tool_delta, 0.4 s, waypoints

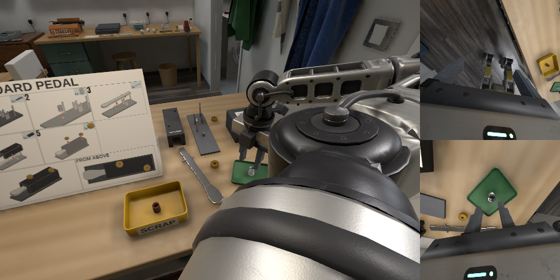R 109 384 372, 0 100 0, 74 0 -67, 36. L -368 134 -73, 0 100 0, 48 0 87, 110. Base. Head -61 40. Camera 449, 0 64 77, 100 0 0

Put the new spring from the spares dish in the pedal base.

R509506500500500503500 L500500500 B500500500
